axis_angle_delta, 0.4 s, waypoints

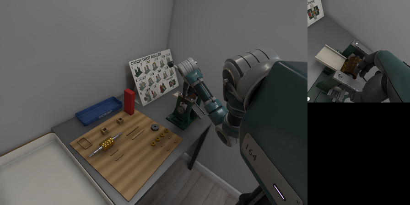R 3 -582 199, 0 -1 -100, -77 -63 0, 35, tips 15 22 124, 24 72 125, 6 72 125, -10 41 66, -21 40 59. Base. Camera 351 146 703, -18 -78 -60, -98 14 11

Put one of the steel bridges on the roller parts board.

position: 0.0 -0.1 -0.8; rotation: 0.16 0.29 0.94 0.2; gripper: 3.1; thumb: 0.0 0.3 0.0; index: 0.0 -0.2 0.0; middle: 0.0 -0.3 0.0; ring: 0.0 0.0 0.0; little: 0.0 0.0 0.0
base: 0.0 0.0 0.0
